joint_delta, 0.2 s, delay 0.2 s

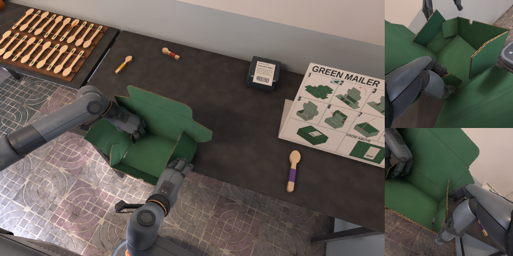R joints 13 40 -75 131 -37 -92 87, 410 -56 883, 35 -4 -94, 93 -11 35, 96, tips 17 -12 122, 29 108 123, 6 107 124, -18 107 121. L joints 23 47 -33 101 83 -66 -63, 543 153 810, 11 -6 -99, 3 100 -6, 0, tips 18 -39 122, 24 -53 125, 6 -52 124, -13 -50 120. Torso joints 669. Base. Camera 210 -183 1659, 45 15 -88, 32 -95 0

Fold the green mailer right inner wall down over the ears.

R498511428395298532623500t500500501i500499500m500500500r500500500 L502493495483501500491500t501486495i499512495m500503498r500502499 B500500500
